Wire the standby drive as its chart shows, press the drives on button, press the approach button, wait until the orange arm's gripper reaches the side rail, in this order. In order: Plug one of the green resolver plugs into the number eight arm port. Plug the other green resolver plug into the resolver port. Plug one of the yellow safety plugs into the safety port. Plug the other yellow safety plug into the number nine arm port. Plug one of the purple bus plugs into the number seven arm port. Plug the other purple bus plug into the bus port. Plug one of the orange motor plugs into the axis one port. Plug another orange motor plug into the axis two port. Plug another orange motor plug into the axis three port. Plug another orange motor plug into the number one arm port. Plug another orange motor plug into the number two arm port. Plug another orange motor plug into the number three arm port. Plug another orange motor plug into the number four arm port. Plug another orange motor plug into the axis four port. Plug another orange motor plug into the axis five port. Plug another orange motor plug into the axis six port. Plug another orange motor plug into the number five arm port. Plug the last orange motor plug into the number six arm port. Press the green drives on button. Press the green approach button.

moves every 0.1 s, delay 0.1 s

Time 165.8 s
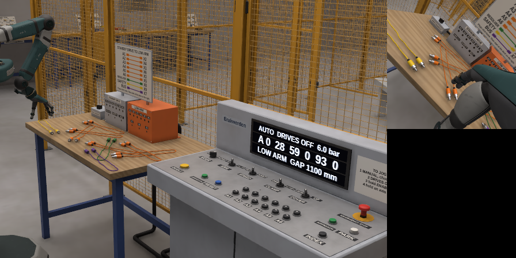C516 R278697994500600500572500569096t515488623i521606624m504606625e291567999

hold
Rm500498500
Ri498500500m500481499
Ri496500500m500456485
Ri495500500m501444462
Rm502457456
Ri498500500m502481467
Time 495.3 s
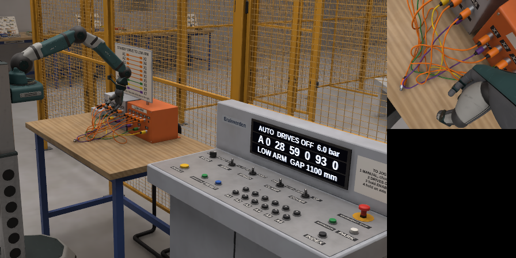C516 R370691999445556438524581553021t515522625i515572625m506544574e337581991

R459514509507453521500
R459515508507454523500
R460517507508455524500
R460522506508455525500
R460527506508456527500
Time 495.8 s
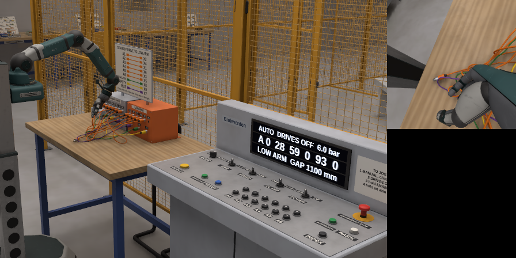C516 R349700999492554416442566548021t515522625i515572625m506544574e329588999

R461534505508458528500
R462539505508459530500
R463542505508459532500
R465539505507463531500
R478525503504478520500
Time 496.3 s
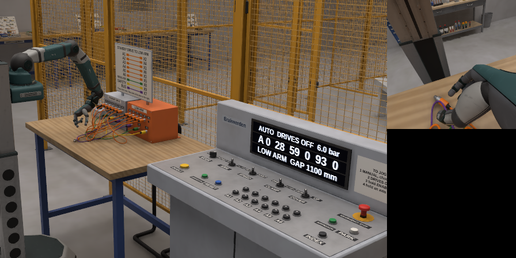C516 R328719999521571433402516487021t515522625i515572625m506544574e318606999

hold
R501501499501499501500
hold
hold
hold
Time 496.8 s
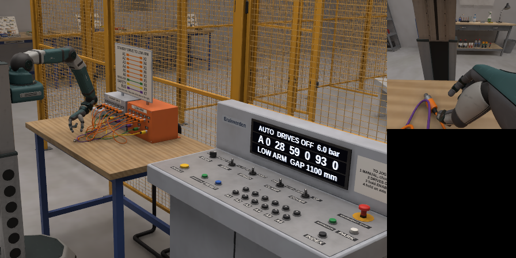C516 R322726999520577440405500468021t515522625i515572625m506544574e314613999

hold
R500499499
R500499499
R500500499
hold
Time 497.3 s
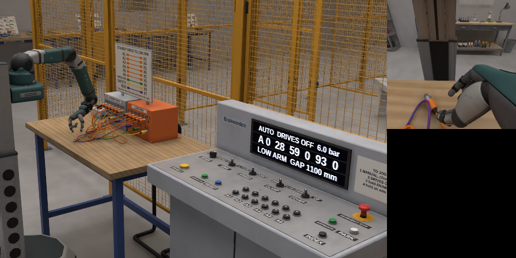C516 R322726999520577440405500468021t515522625i515572625m506544574e314612999

hold
hold
R496504495500502496500
R492509490500504493500
R492513489501504493500
R496514490501503496500
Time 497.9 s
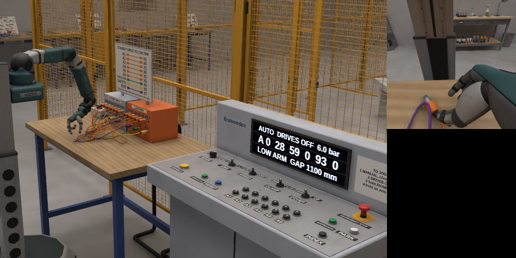C516 R320729999523576439404506472021t515522625i515572625m506544574e313612999

R503511490501503499500
R509507488501504501500
R512504486501505501500
R512502486501505501500
R508505492
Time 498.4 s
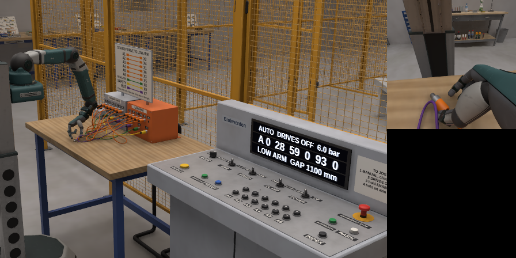C516 R323733999519576438402508479021t515522625i515572625m506544574e318613999

R503508497
R500506499500500500500
R500502500
hold
hold
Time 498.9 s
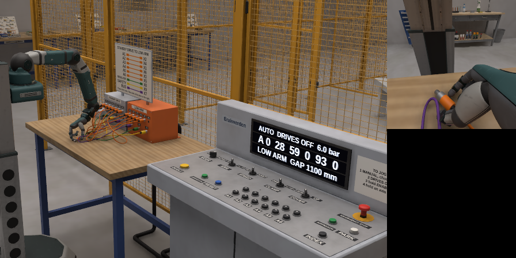C516 R325736999518577439402507481021t515522625i515572625m506544574e320616999

R500501500t500506500i500495500
hold
Rt500506500i500494500
Rt500505500i500494500
Rt500505500i500494500
Rt500505500i500494500
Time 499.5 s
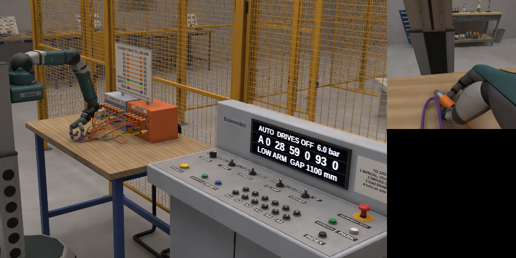C516 R325736999518577439402507481012t515528625i515566626m506544574e320616999

Rt500504499i500495499
R500501500501499501500t501509497i502490497m500500498
R498499498509492505500t501513496i502486496m500500497
R496498497516485508500m500500497
R496497496518481511500t501511497i501489497m500500497
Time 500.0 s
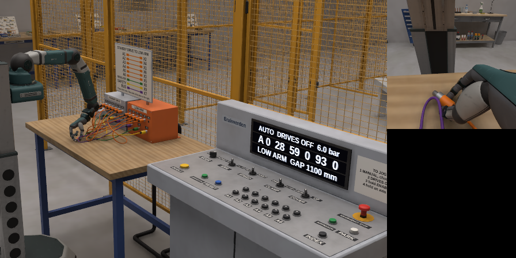C516 R324736999518581444403505476008t515531624i516563626m506544572e320613999

R497498496517481511500t501507499i501493498m500500497
R498499497510488507500m500500497
Rm500500497
hold
R500500500500500500500
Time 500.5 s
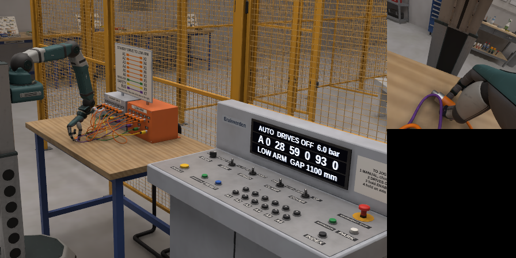C516 R323736999517593468412500453007t515530625i515561626m507544568e320604999

hold
R500493500t501511497i501490497
R500482500t501514496i502487496m500500498
R503471496499504498500m500500497
R507463489499509496500t501514496i502487496
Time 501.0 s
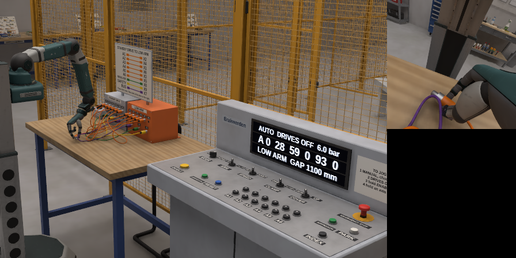C516 R323730999517593468411500454006t515531625i515561625m507544566e320601999

R513457481498516493500t502517495i503484495m500501498
R518454475497522490500t502519493i503482493
R520454472496526489500t503522492i504479492m500501499
R520454471495527488500t503524491i504477490
R521454472495528488500t504525490i504475489
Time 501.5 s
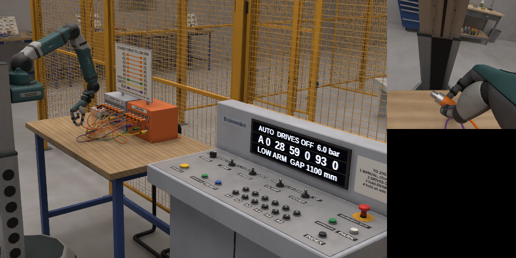C516 R332706997519589458402515489004t514534624i517560625m507545563e325578999

R522455472494530489500
R524462478493533487500t508523491i499476489
R526471486491536484500
R527482495490539482500
R527492502491540481500
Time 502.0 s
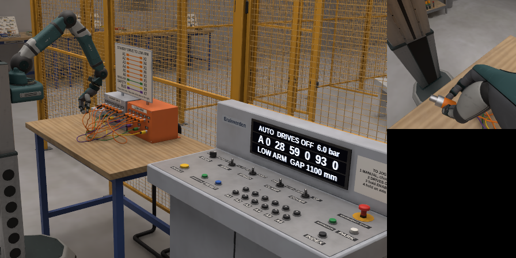C516 R345686983508578438420542543003t512534624i516559625m507545563e325560984

R527497504492540482500t508525490i504477490
R527497504493540483500
R527497502494540484500
R528497502495541485500
R528496501497542485500t507523490i501476488
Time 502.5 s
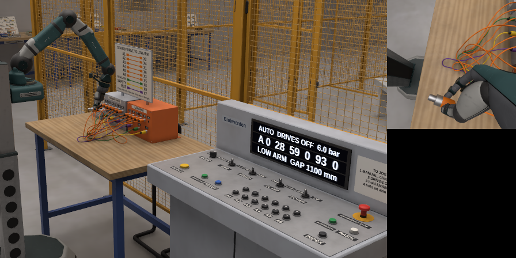C516 R359683984479570431486567573002t513535624i520559625m507545563e327558978

R527496500498542486500
R527495499499542486500
R527495499500542487500t507525490i505477490
R526495499502542488500
R526496498503543488500
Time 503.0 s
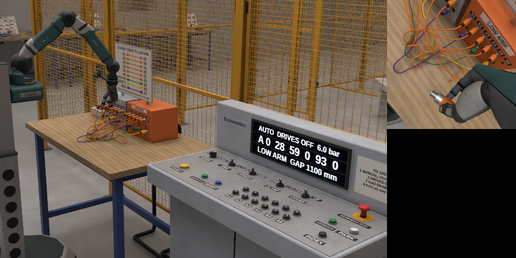C516 R373681985451577459556564552003t518534624i516559625m507545563e329557971

R526496498505543488500t501525490
R526497498506542488500
R528503500508542489500
R532511503510542489500
R537519506512541489500t500523490
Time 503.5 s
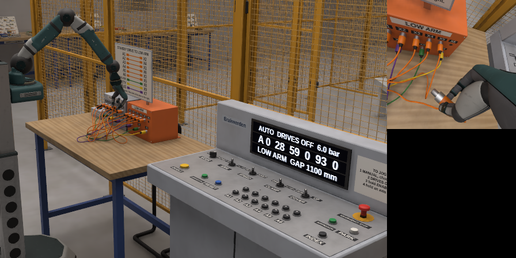C516 R388682987455589509589545496003t519535624i516559625m507545563e329555966

R541526509514541490500
R542530511516540490500
R542532511517538490500t499523491i505475489
R538531512515530492500
R532530513511519494500
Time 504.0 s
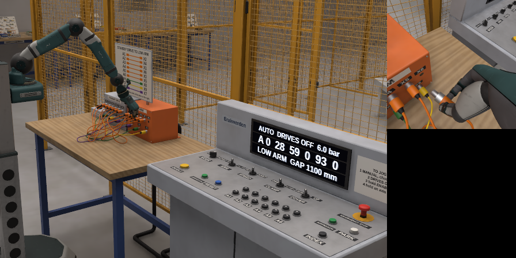C516 R412696994495584554573540445003t518535624i516560625m507545563e339568967

R523526513506509496500
R516520511
R509512506t500524490
R503505501500500500500t500523491i504476490
Rt500521492i504479491
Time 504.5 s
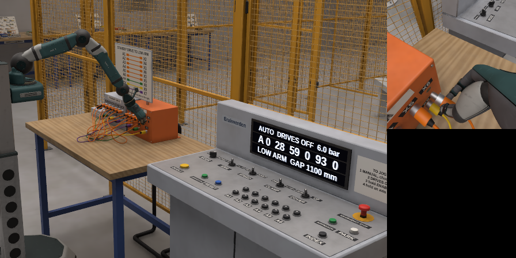C516 R422706999505580560568542439003t515534624i516559625m507545563e346583971

Rt501518493i503481492
Rt503517494
Rt505514496i500484494m500500499
Ri501485495
Rt505513496i501488496
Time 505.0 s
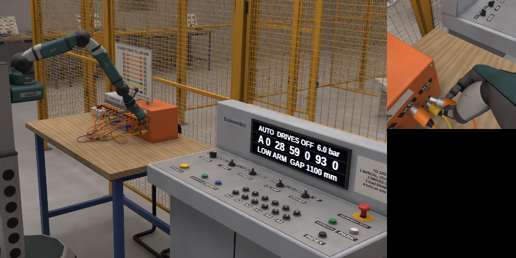C516 R422706999505580560568542439004t512533624i516559625m507545563e346583971

Rt504512496i502489496
hold
hold
Rt501511497i502489496
hold
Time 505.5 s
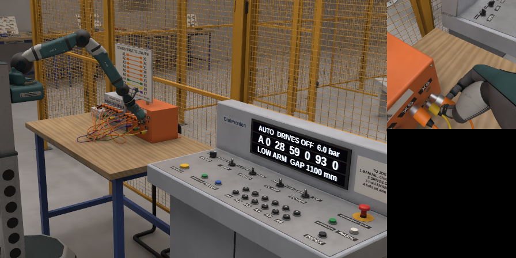C516 R422706999505580560568542439004t515534624i516560625m507545562e346583971

hold
hold
hold
hold
hold
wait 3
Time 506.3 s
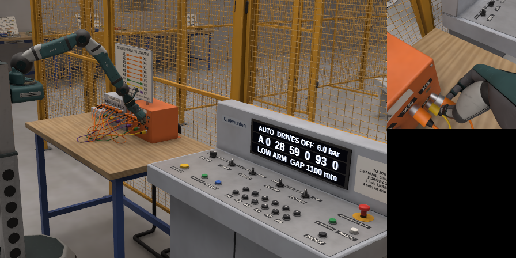C516 R422706999505580560568542439004t515533624i516559625m507545562e346583971

hold
hold
hold
hold
hold
hold
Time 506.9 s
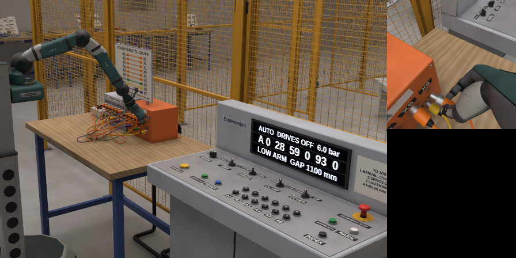C516 R422706999505580560568542439004t515533624i516559625m507545562e346583971

hold
hold
hold
hold
hold
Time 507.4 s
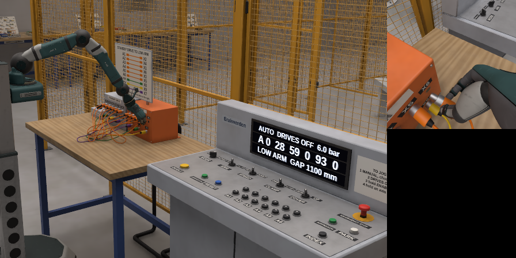C516 R422706999505580560568542439004t515533624i516559625m507545562e346583971

hold
Rt500512497
hold
hold
hold
hold
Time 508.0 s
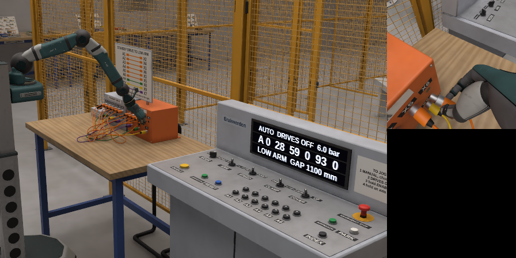C516 R422706999505580560568542439004t514533624i516559625m507545562e346583971

hold
hold
hold
hold
hold
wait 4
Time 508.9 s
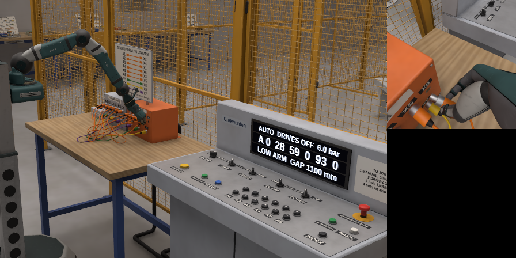C516 R422706999505580560568542439004t514533625i516559625m507545562e346583971

hold
hold
hold
hold
hold
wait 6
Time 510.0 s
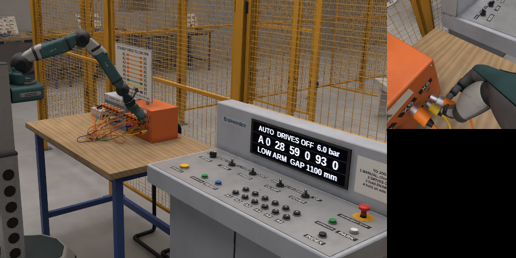C516 R422706999505580560568542439004t514533625i516559625m507545562e346583971

hold
hold
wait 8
Rt501512496i501490497
hold
hold
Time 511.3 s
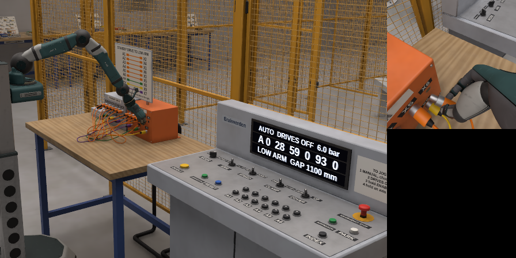C516 R422706999505580560568542439004t514534624i516560625m507545562e346583971

hold
hold
hold
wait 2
R500500500501500499500
R500500501503502492500
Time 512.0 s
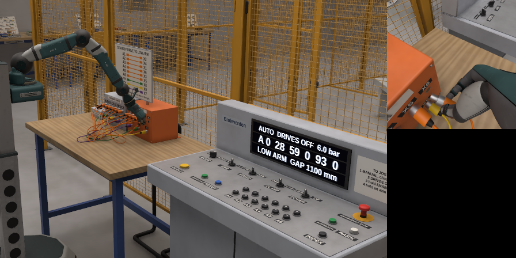C516 R422706999505580560568542439004t514534624i515560625m507545562e346583971

R500500501506504485500
R499500500508504482500t501512496i502487496m500500501
R498501500508504483500t501515495i503484495
R499501500505502490500t501517494i503482493
Rt502519493i504479492
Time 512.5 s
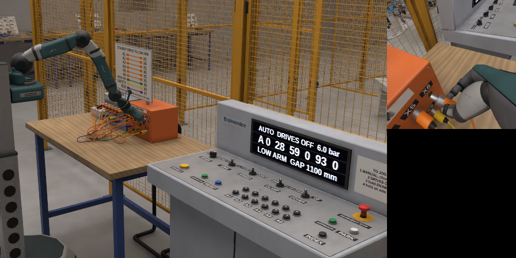C516 R423706999527569567573531439003t514535624i516560626m507545563e347585971

Rt502518494i503481493
Rt501514495i502485494
Rt501511496i500488496m500500499
R501500501500501505500t502512496
R503499502500503511500
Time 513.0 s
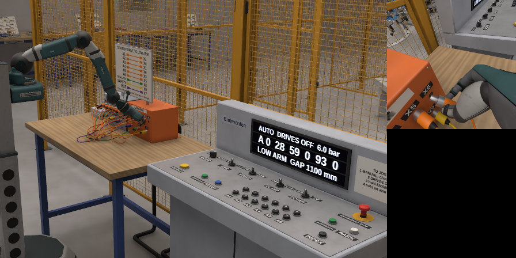C516 R423706999529567568574530439004t513534624i516560625m507545563e347585971

R504499502500504515500t503515495i503485494
R503499501500505516500t502517494i503482493m500500501
R503499501499505516500t503520493i504480492
R503499501499504515500t503523491i504478491
R502499501499503510500t504525490i504476490
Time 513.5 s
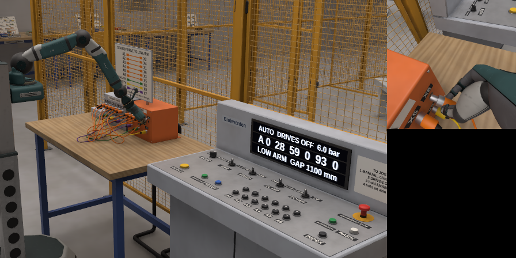C516 R424706999516573566558547434003t514534624i516560625m507545563e346584972

Rt503522492i499478491
Rt507517494i495482492m500500499
Rt510520492i502478490
Rt509524490i505476489
R501500500500503504500
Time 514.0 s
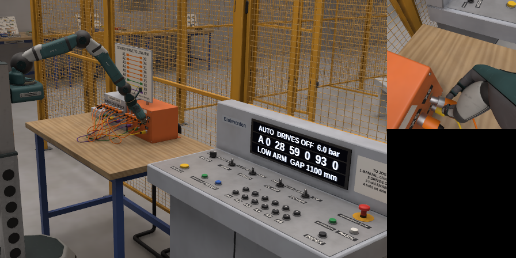C516 R424706999511575565552551432003t513535624i516560625m507545562e347585972

R501500499500507509500t504524490
R501500499500509512500t502524490
R501500500500509513500
R502500500499509513500
R502499500499510512500
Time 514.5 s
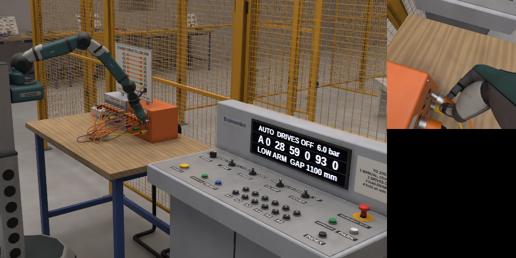C516 R424706999507576564535558427003t517535624i515560625m507545562e347587972

R501499500499510512500
R501500500498509512500t500524490
R501500500498507509500
hold
hold
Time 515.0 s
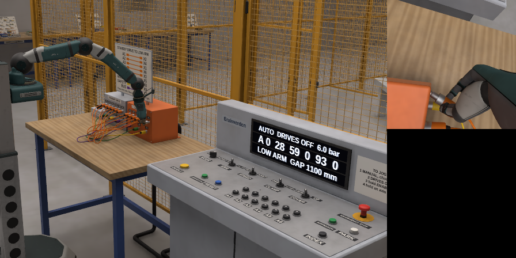C516 R425706999501579561509561421003t517535624i515560625m507545562e349594973

Rt500523491
Rt500522491
R500500501500497499500t501524490i505475489
R500500501500491497500t501522492i504478491
R500499500500487495500t503524490i505476489
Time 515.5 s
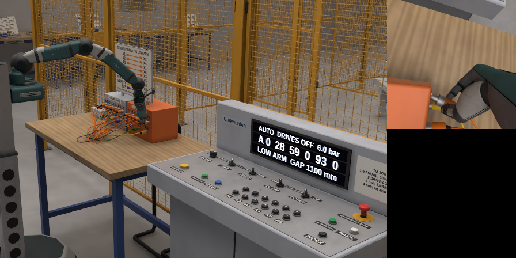C516 R425706999500579561510561421003t514535624i516560625m507545562e349595973

R500499500500487495500t503522492i504478491
R499499500500490496500t503519493i503480492
R499500500500495498500t503517494i503483494
Rt502515495i502485495
R500500500t502512496i502488496
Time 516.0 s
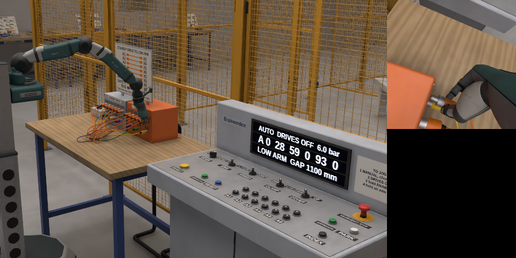C516 R425706999494579561529560425003t513534624i516560625m507545562e349592972

hold
R501499500499498501500t501510497i502488496
R502499499498492504500
R502499499498490504500
R501500500499494502500
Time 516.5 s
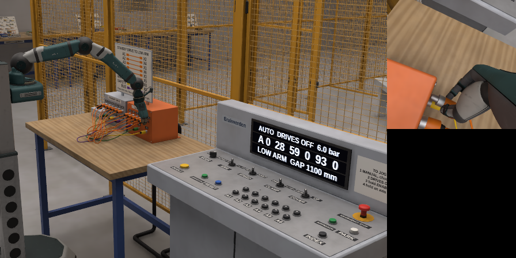C516 R425705999489580559531559426004t514534624i516560626m507545562e349594972

hold
hold
hold
R500500500501499495500
R500500500503499489500
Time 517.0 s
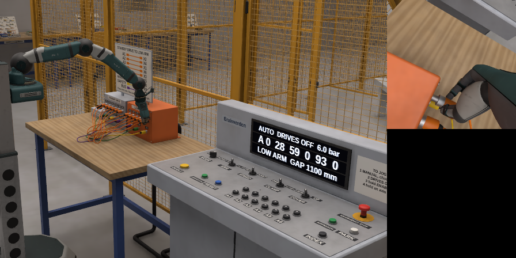C516 R425706999485580558534559427004t514534624i516560625m507545562e350595972

R499500500503499486500t501512496i502487496m500500501
R498500499503499487500
R499500499502499492500
Rt501515495i503484494
R500500500t501511497i502488496
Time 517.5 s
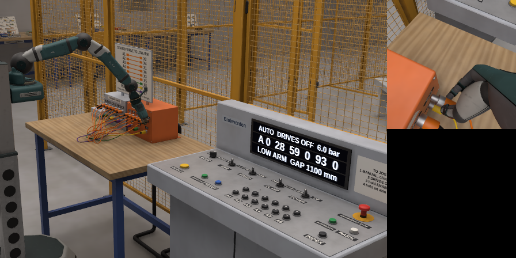C516 R425706999499579561547554431004t514534624i515560626m507545563e348588972

hold
Rt501512496i502487495
Rt501511496i502489496
R500500500500500502500
R500499500498501507500
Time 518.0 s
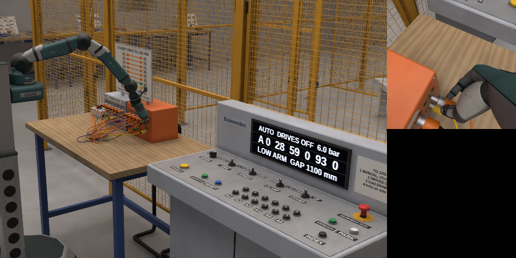C516 R425706999499579561547554431004t514534624i516560625m507545563e348588972

R500499500498501509500t501511497
Rt502513496i502486495
Rt501511497i501489496
R500500500500500501500
hold
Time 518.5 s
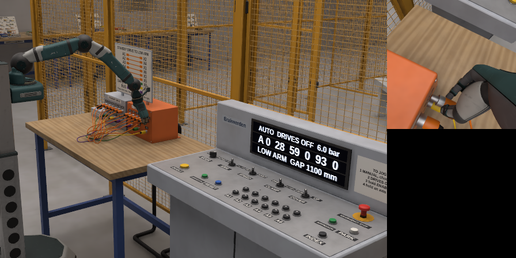C516 R425706999493580560541557429004t514534624i516560625m507545563e348590972

hold
R501500500498499506500
R502500500497499511500
R502500500498499509500t501513496i502488496
Rt502515495i503485495
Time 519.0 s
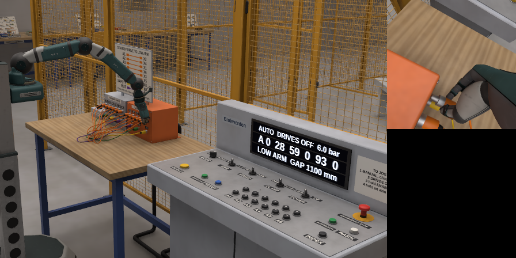C516 R425706999485580558537559428004t514533624i516560625m507545563e350595972

Rt501514496i502487496
R499500499500500500500t501511497i501489497
Ri501489496
Ri502488496
R499500500501501497500
